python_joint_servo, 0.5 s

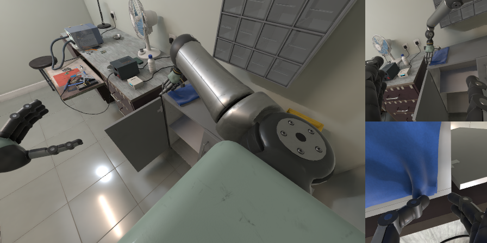R joints 98 15 124 47 67 11 122, 684 -508 841, 29 13 -95, 12 98 17, 29, tips 0 -4 142, 23 104 128, 0 43 147, -23 49 147. L joints 32 46 -20 117 -49 19 128, 528 50 1088, 22 -97 -8, -89 -16 -43, 126, tips 0 76 145, 23 -74 147, 0 -74 147, -23 -74 147. Torso joints 670. Camera 110 -53 1391, 45 -44 -78, -69 -72 0
right.servo_j([1.708, 0.262, 2.171, 0.824, 1.162, 0.196, 2.136])
right.gripper.move(0.029)
right.move_thumb(0.000, -0.004, 0.142)
right.move_index(0.023, 0.104, 0.128)
right.move_middle(0.000, 0.043, 0.147)
right.move_ring(-0.023, 0.049, 0.147)
left.servo_j([0.560, 0.801, -0.347, 2.044, -0.854, 0.328, 2.235])
left.gripper.move(0.126)
left.move_thumb(0.000, 0.076, 0.145)
left.move_index(0.023, -0.074, 0.147)
left.move_middle(0.000, -0.074, 0.147)
left.move_ring(-0.023, -0.074, 0.147)
torso.move(0.670)

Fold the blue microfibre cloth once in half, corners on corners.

right.servo_j([1.705, 0.119, 2.076, 0.812, 1.121, 0.384, 2.212])
right.move_index(0.023, 0.105, 0.127)
right.move_middle(0.000, 0.043, 0.146)
right.move_ring(-0.023, 0.048, 0.147)
left.servo_j([0.560, 0.801, -0.347, 2.045, -0.854, 0.327, 2.235])
